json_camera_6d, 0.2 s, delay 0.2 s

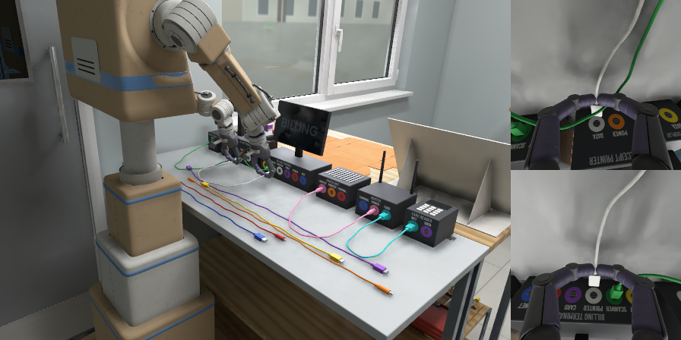R 36 25 1442, 18 85 50, -66 -28 70, 1, tips 0 -10 130, 0 8 130. L -87 -29 1572, 15 80 58, -64 -37 67, 0, tips 0 10 130, 0 -7 131. Base. Camera 1373, 2 -93 -36
{"right": {"position": [0.036, 0.025, 1.442], "rotation": [-0.734, 0.453, -0.505, -0.655, -0.280, 0.702], "gripper": 0.001, "thumb": [0.000, -0.010, 0.130], "index": [0.000, 0.008, 0.130]}, "left": {"position": [-0.087, -0.029, 1.572], "rotation": [-0.751, 0.475, -0.458, -0.642, -0.367, 0.672], "gripper": 0.000, "thumb": [0.000, 0.010, 0.130], "index": [0.000, -0.007, 0.131]}, "base": [0.000, 0.000, 0.000]}

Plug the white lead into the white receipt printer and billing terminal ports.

{"right": {"position": [0.039, 0.024, 1.445], "rotation": [-0.736, 0.454, -0.502, -0.654, -0.283, 0.702], "gripper": 0.000, "thumb": [0.000, -0.005, 0.127], "index": [0.000, 0.000, 0.125]}, "left": {"position": [-0.083, -0.030, 1.574], "rotation": [-0.749, 0.476, -0.461, -0.645, -0.364, 0.672], "gripper": 0.000, "thumb": [0.000, 0.008, 0.129], "index": [0.000, -0.003, 0.129]}, "base": [0.000, 0.000, 0.000]}
